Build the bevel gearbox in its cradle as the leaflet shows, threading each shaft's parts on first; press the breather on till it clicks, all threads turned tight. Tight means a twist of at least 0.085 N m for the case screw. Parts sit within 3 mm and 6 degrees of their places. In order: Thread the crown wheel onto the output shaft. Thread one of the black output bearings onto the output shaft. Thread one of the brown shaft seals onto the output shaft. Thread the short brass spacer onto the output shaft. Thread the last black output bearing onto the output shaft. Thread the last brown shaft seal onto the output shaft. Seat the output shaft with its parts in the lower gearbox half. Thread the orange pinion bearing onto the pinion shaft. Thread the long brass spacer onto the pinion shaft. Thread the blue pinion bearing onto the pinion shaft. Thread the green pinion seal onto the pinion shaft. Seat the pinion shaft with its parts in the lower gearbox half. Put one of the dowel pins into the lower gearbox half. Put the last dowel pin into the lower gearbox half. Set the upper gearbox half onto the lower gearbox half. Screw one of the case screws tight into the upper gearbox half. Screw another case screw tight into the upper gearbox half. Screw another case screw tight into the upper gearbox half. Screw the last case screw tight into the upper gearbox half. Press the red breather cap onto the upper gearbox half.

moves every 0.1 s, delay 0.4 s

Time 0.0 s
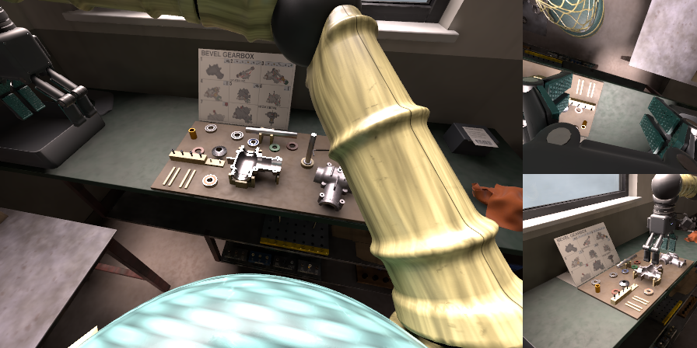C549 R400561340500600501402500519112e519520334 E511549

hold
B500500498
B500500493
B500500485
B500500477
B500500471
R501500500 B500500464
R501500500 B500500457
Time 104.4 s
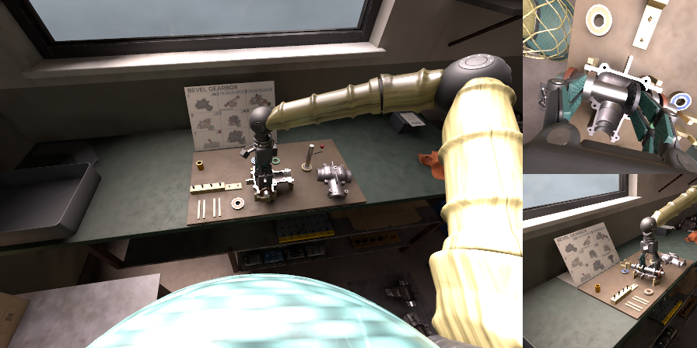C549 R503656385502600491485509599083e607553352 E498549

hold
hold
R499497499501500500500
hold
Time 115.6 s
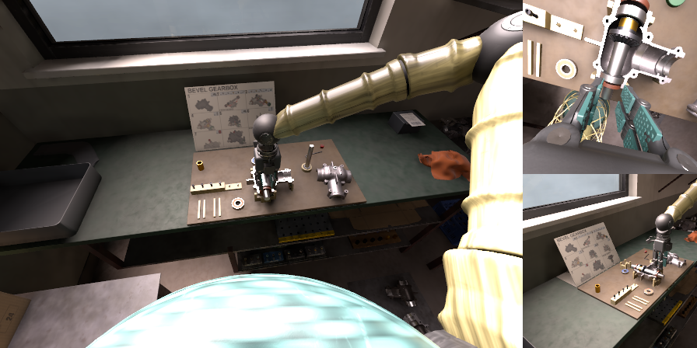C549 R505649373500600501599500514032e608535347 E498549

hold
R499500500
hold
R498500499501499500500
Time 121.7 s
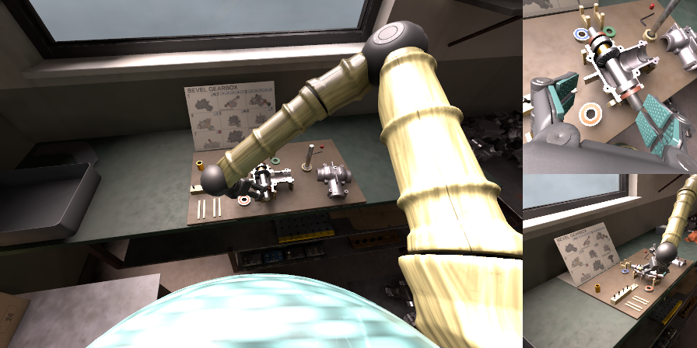C549 R491658370539577550578500438100e566542360 E498549

hold
R500500500500500500500
R499501500500500500490
R498504501
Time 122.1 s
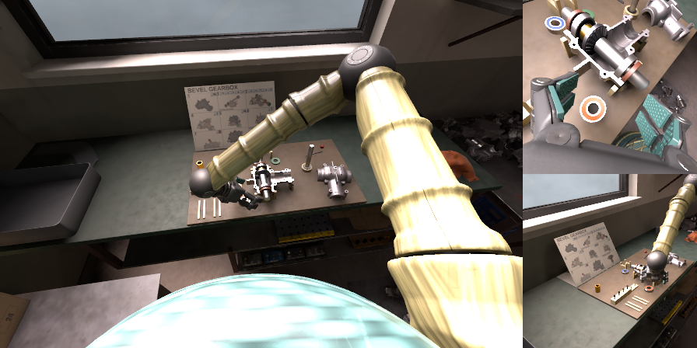C549 R489664367550577540562500422100e557552363 E498549

R496508501501500500491
R496515501
R498520502
R501519503
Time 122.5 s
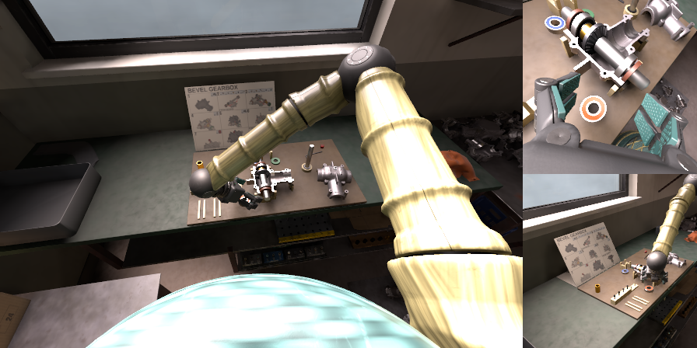C549 R489664367550577540562500422091e557552363 E498549

R502514501500500501490
hold
R499500500500500500485
R499499499
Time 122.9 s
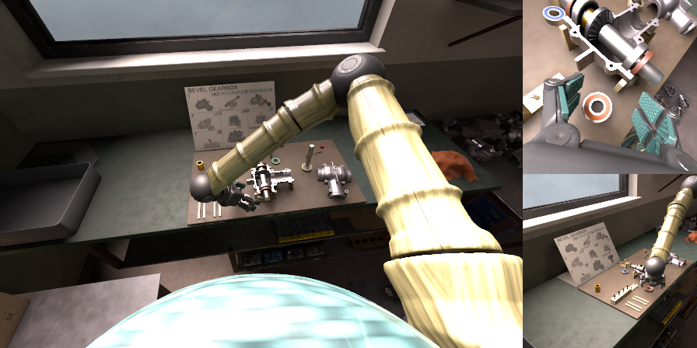C549 R488671368551576540562501421087e554557363 E498549

R499499498500500500487
R499498499
hold
R499499500500500500484
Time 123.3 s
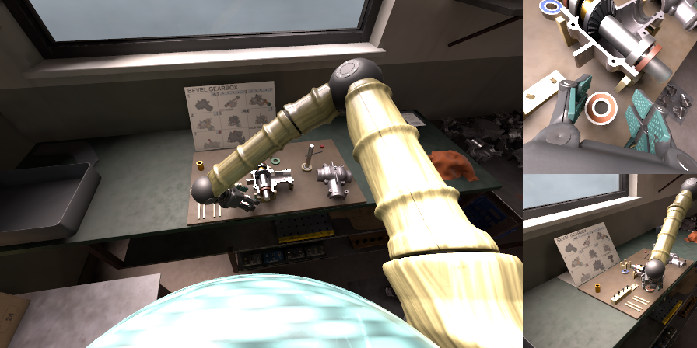C549 R488674368550577540562501421064e554559364 E498549

hold
hold
hold
hold
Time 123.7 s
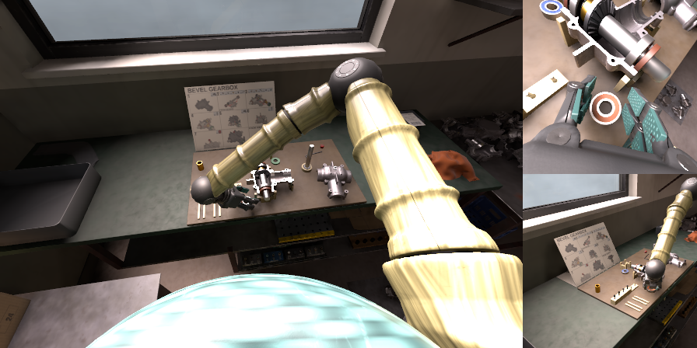C549 R488673368550577540562501421052e554559364 E498549

hold
R500492499500499500500
R500482500500498500500
R500467501498494501500
R500453501496489502500
R501445502495485503500
R504443505494482503500
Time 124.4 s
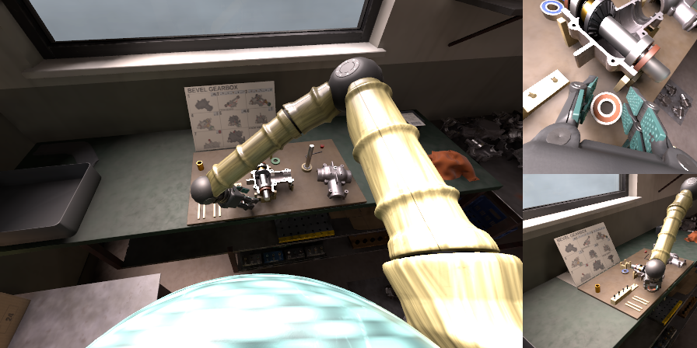C549 R488672368550577541562501422050e554558363 E498549

R513448512495480503500
R524457520496479503500
R536472527497479502500
R544485532498479502500
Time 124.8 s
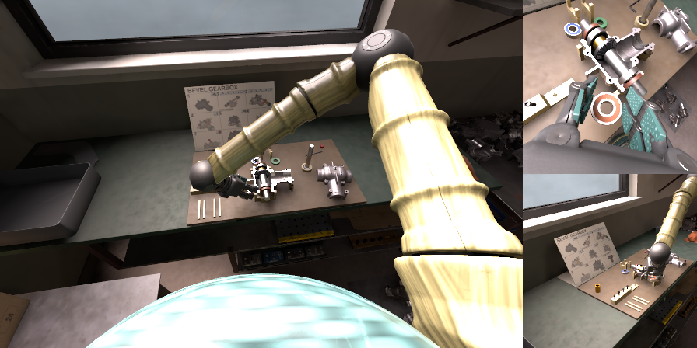C549 R488653368541580544574500433050e563543360 E498549

R547494534499479502500
R548498535500479502500
R548500534502479502500
R548500534503479502500
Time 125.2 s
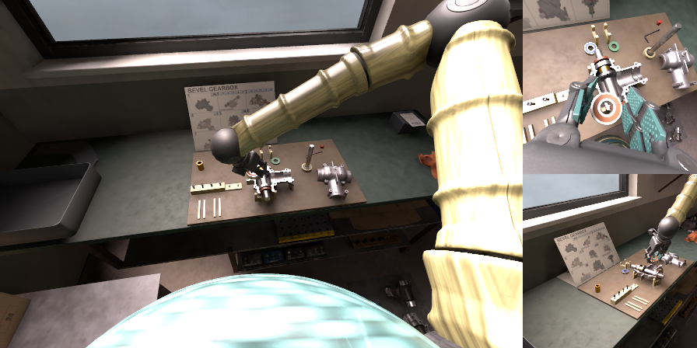C549 R498635376523584549591499459050e589528351 E498549

R548500533504479501500
R548500533504479501500e555516462
R548499533506480501500
R547499531507481501500
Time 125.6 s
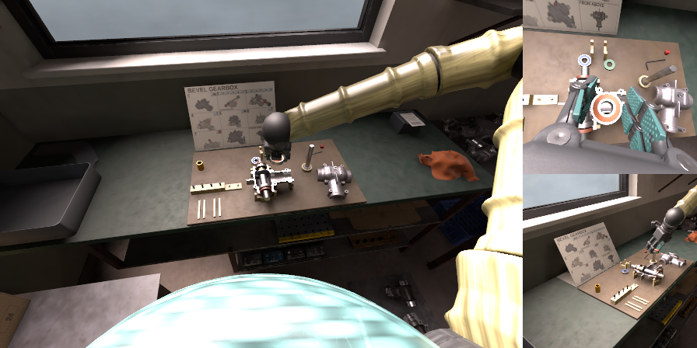C549 R518633392504584554600501491050e621530338 E498549

R538499525506484501500
R527500518504489500500
R513500510503495499500
R503499503501499500500
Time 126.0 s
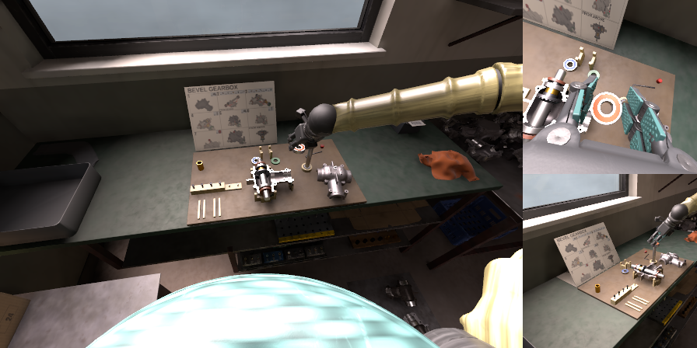C549 R540633406485581557597502523050e644536322 E498549

hold
hold
R500506501
R500511503
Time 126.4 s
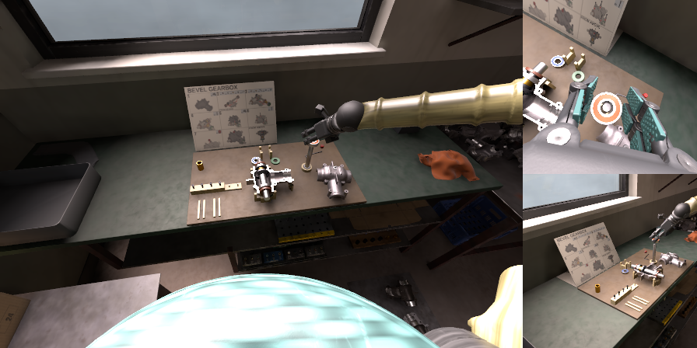C549 R552633414474576559592500540050e653539313 E498549

R500510503501500500500
R500506501
R500504500
R499505500
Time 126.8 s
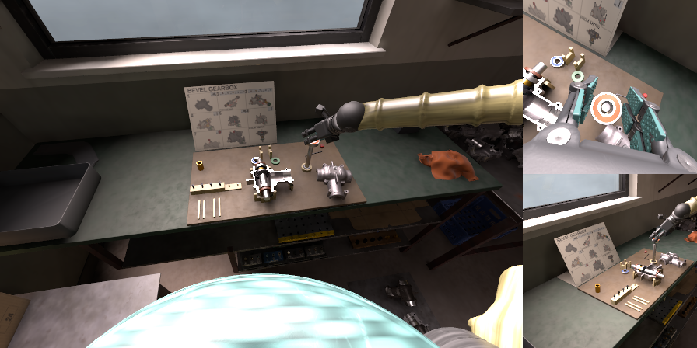C549 R552634415474577559592500540050e653539314 E498549

R499509500
R499512500
R500508499
R500502499
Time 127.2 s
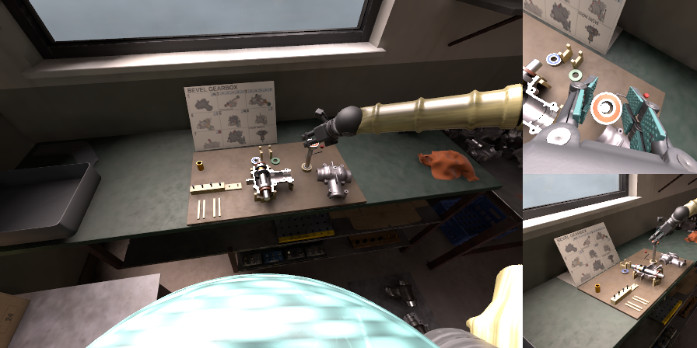C549 R553637416474576560592500540050e653542315 E498549

R499499499
hold
R499501500
R500507500
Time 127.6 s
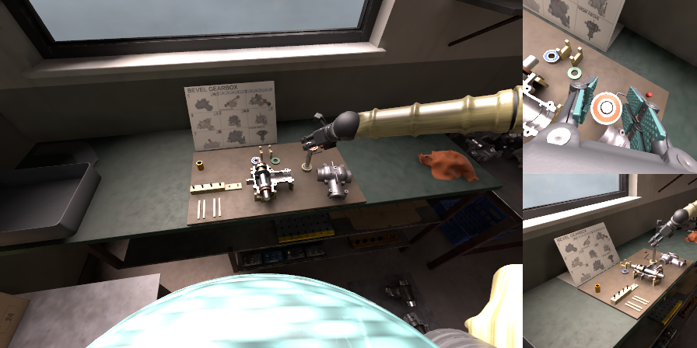C549 R553642416474576560592500540050e652544316 E498549

R500516499
R499527499
R499534500
R500537500
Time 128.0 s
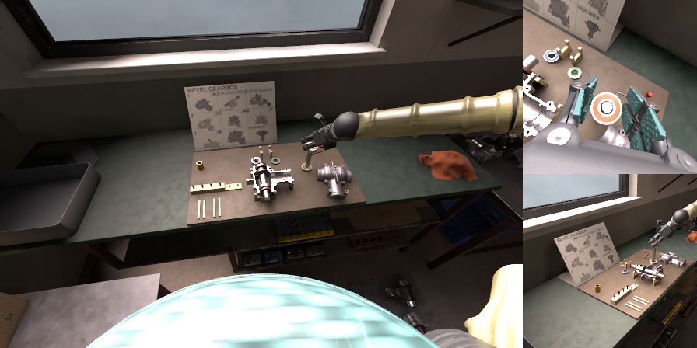C549 R553642416474576560592500540050e652544316 E498549

R500536499
R500530499
R500522499
R500513499
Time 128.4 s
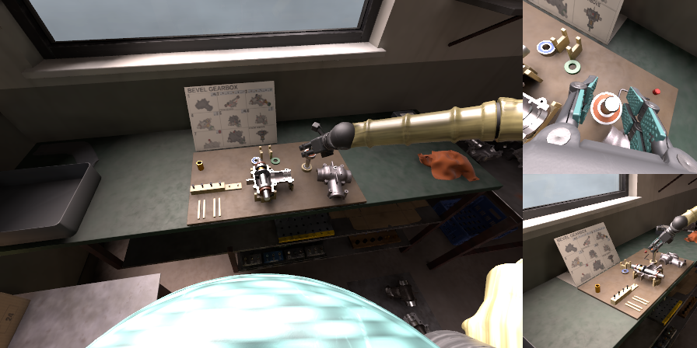C549 R552653416474576560592500540050e652551319 E498549

R500506499500500499510
hold
hold
R499500500
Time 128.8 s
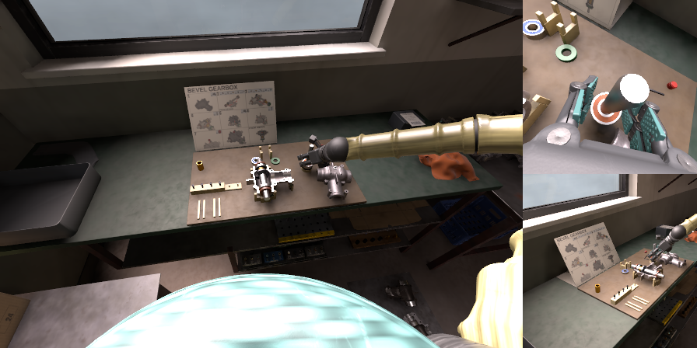C549 R553667416474576560592500539050e651560322 E498549

hold
hold
hold
R503494493
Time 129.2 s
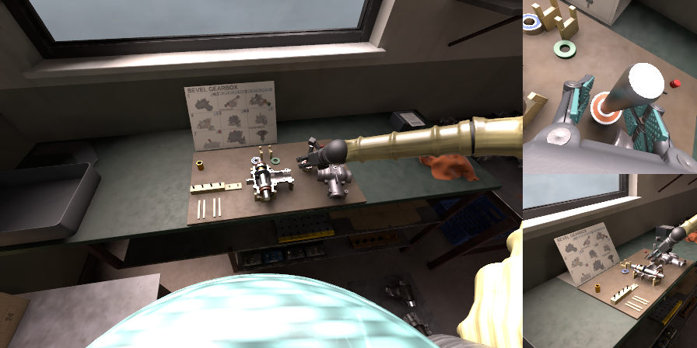C549 R553668416475576560592499539060e650561323 E498549

R506488485
R509479478
R510471476499502500500
R506458484499506500500e515482478
R498449494499508500500
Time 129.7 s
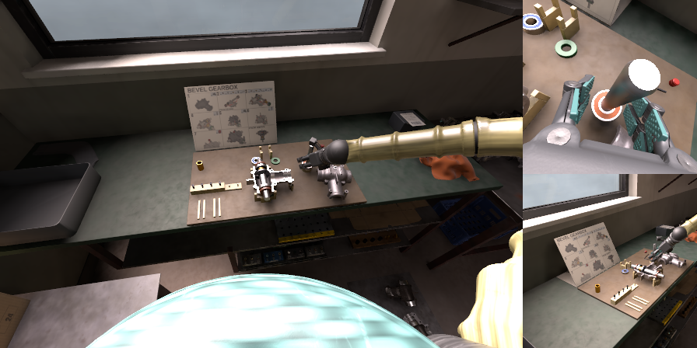C549 R554667414475576560592499539060e651560322 E498549

R485447501498510500500
R472452504498511500496
R458466504499511499500
R447480505499511499497
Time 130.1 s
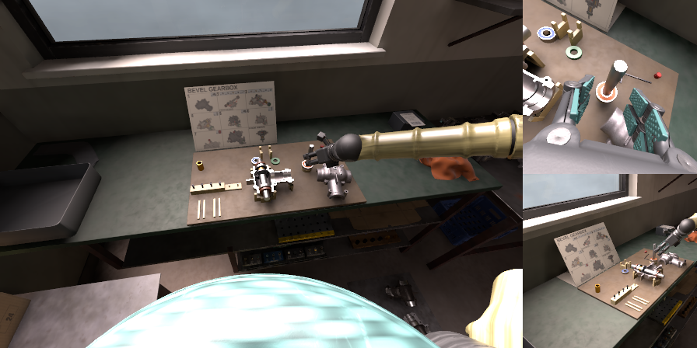C549 R557652406478576561594500534060e658555312 E498549

R441492506498511500500
R439498506499511500500
R439499505499511500500
R440499505499511500495
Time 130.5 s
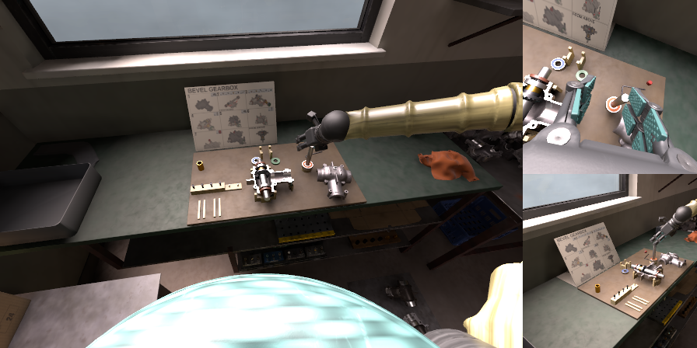C549 R543634407488577562598500519055e651544318 E498549

R440499505500510500500
R440500504500510500500e436501531
R440500504499511500500e435505528
R440501505499511500496
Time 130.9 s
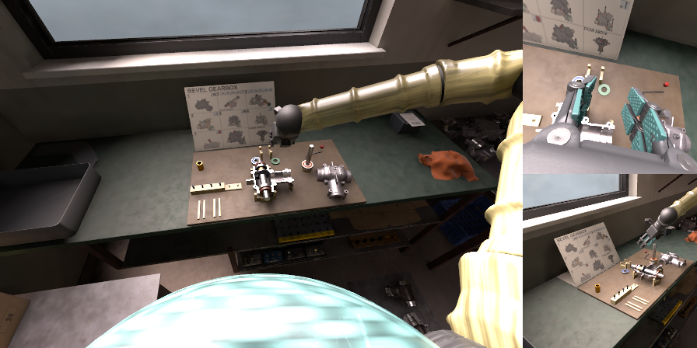C549 R517633410498579561600501502051e625539338 E498549

R441505504499510500500
R442510504500510500500
R444517504500510500500
R445522504499510500500
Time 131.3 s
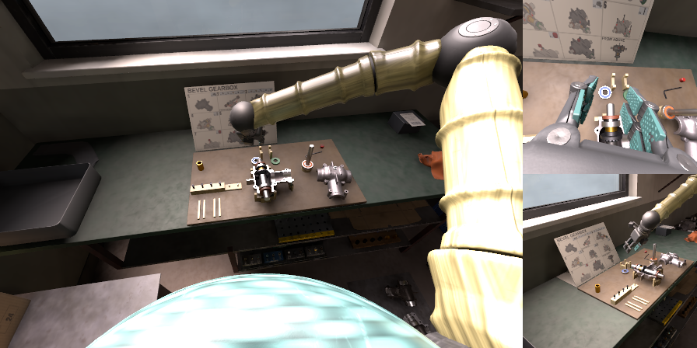C549 R490633412508580560599501485047e597539353 E498549

R448528504499510500500
R450532504500510500497
R452534503500510500500
R454534503500510501500
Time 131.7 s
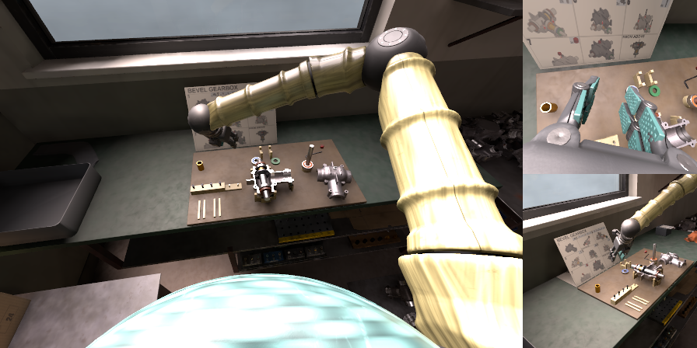C549 R462640414519581555594500467045e559547362 E498549

R463528503500508501500
R474519502500505500500
R488509501501503500500
R498503501
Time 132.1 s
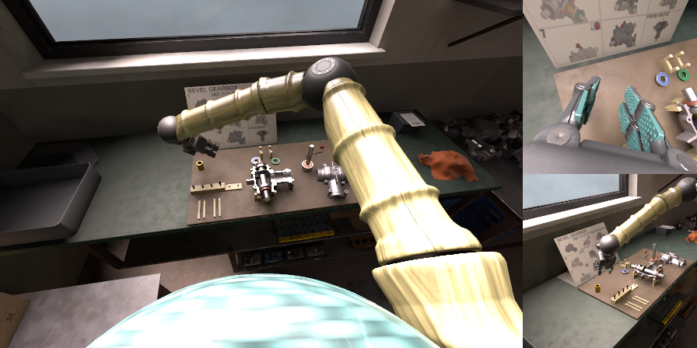C549 R443653416527582551589500454042e539558362 E498549

hold
hold
hold
hold
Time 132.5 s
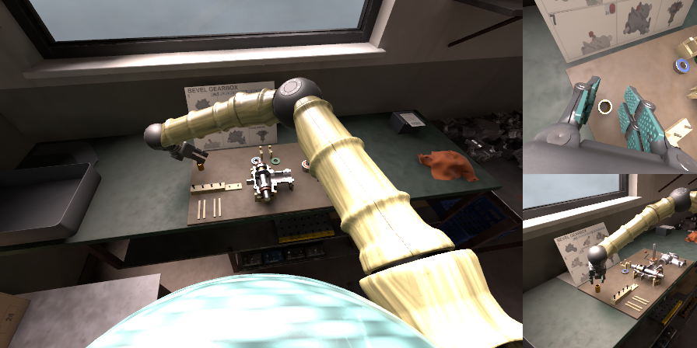C549 R433660416531582548585499447042e523568360 E498549

hold
R501499500
hold
R500500500
hold
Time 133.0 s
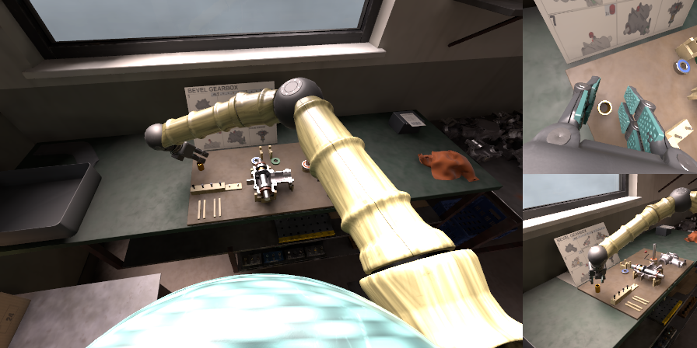C549 R433660417530582549585500447042e523568360 E498549

R500500500
R500503500
R500508500
R500514500
R500518500
R499517499
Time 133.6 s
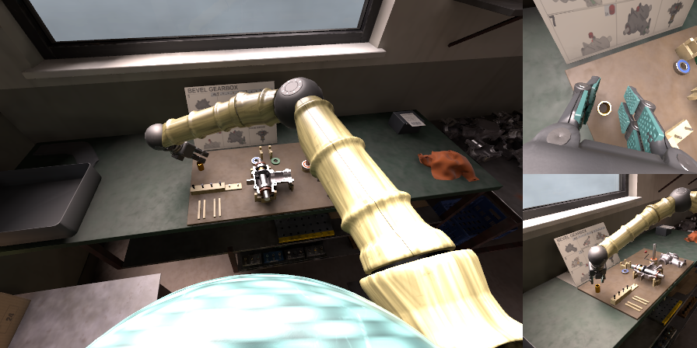C549 R433660417530582549585500447042e523568360 E498549

R500511499
R500505500
R500502500
hold
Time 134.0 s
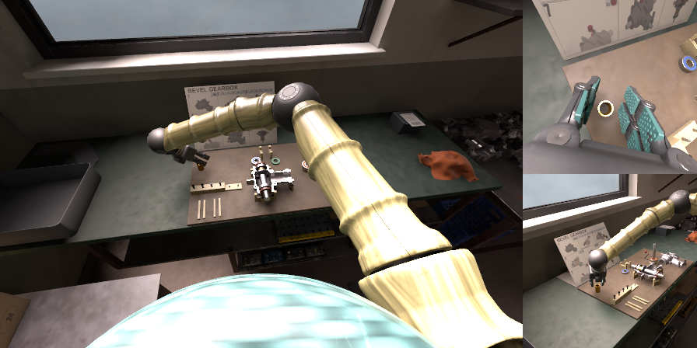C549 R433666417531582549585500447042e522571360 E498549

R500500500500500500472
hold
hold
hold
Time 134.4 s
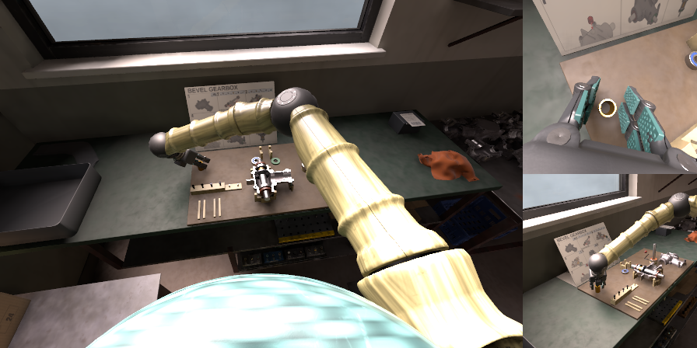C549 R433670417530582549585500447042e521573360 E498549

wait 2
R501492500
R504484500500499501500
R518479500498495501500
R535479500496490500500
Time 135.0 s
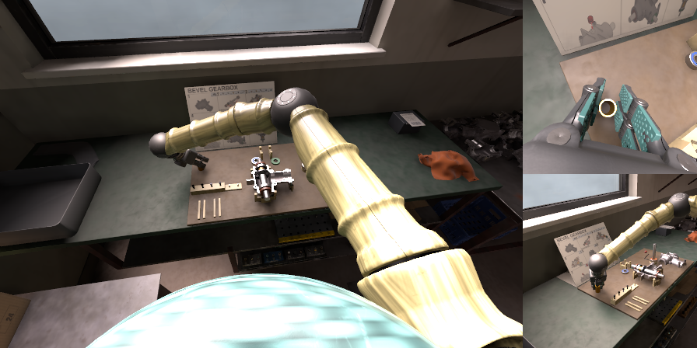C549 R433670417530582549585500447026e521574360 E498549

R549480501495486501500
R556483501495484501500
R558483501495483501500
R558483501496483501500
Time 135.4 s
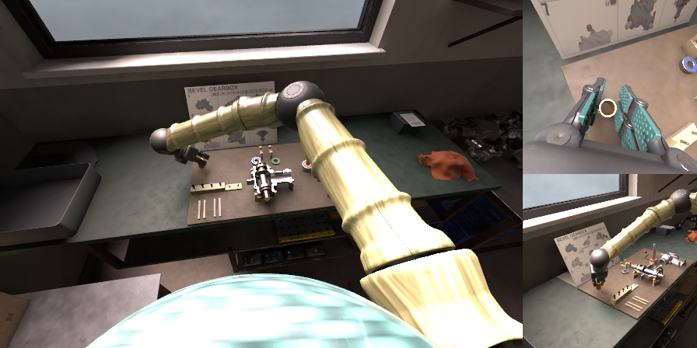C549 R437664417528582549587500450026e528569361 E498549

R558484500497483501500
R558484500497483501500e574487487
R558483500497483501500
R558483499498482501500
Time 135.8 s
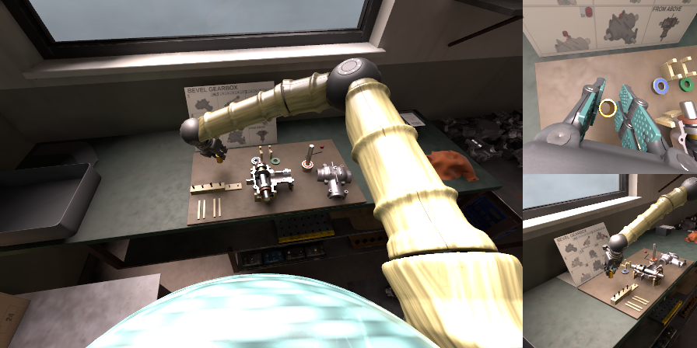C549 R459656417516586549596499472026e557557363 E498549

R558483499500482501500
R558483499500483502500
R558483499501483502500
R558483499501482501500
